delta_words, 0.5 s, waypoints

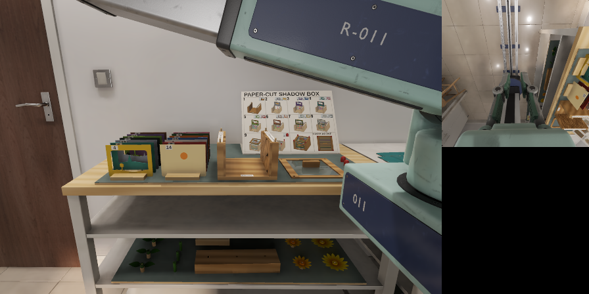R -422 11 375, 0 100 0, 0 0 100, 21. Base. Camera 1108, 0 25 97, 100 1 0

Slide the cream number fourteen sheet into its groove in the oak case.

R right 130 down 47 away 154 cw 1 B500500500
